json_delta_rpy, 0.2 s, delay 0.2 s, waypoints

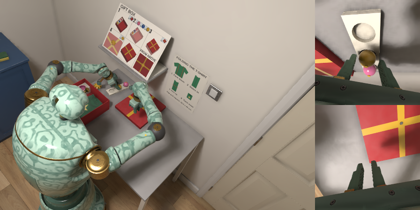R 546 -55 938, 0 1 -100, 100 1 0, 19. L 674 258 823, 46 -27 -85, 49 87 -1, 51. Base. Camera -160 -599 2097, 56 32 -77, 65 -74 16

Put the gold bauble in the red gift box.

{"right": {"position": {"x": 0.2, "y": -0.1, "z": -0.2}}, "left": {"position": {"x": 2.6, "y": -0.8, "z": -3.6}, "rotation": {"roll": 0.1, "pitch": -0.2, "yaw": -0.4}, "grip": 0.47}, "base": {"forward": -0.1, "left": 0.1, "turn_left": 0.0}}
